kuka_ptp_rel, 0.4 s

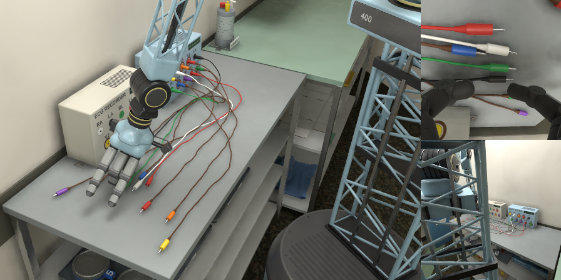R joints 15 70 -2 91 -13 1 -48, 793 -222 26, 30 -12 -95, 68 73 12, 44, tips 0 -35 159, 30 125 157, 0 33 160, -30 124 157. Torso joints 755. Base. Camera 1052 677 790, -42 -70 -57, -87 49 4

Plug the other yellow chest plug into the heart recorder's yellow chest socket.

PTP_REL {A1 -2.47, A2 0.96, A3 -1.76, A4 1.42, A5 1.99, A6 -2.18, A7 2.37}
GRIP(45.1)
